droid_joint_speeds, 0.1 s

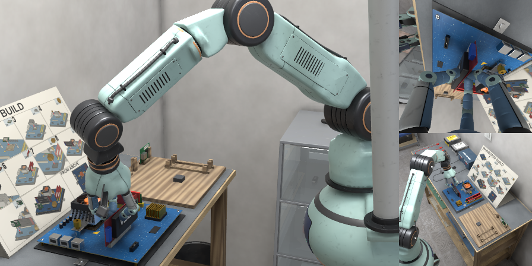R joints -41 43 78 -28 69 67, 456 294 86, 9 -40 -91, 97 -17 17, 8, tips 0 -18 144, 7 6 146, -2 8 141. Torso joints 283. Base. Camera 3 1193 605, 27 -91 -32, -96 -28 0

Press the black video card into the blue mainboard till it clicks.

[-0.01, -0.08, 0.02, 0.01, 0.06, -0.02, 0.81, 0.005, -0.069, 0.077, 0.065, 0.040, 0.128, -0.043, 0.048, 0.087, -0.001, 0.000, 0.000, 0.00]
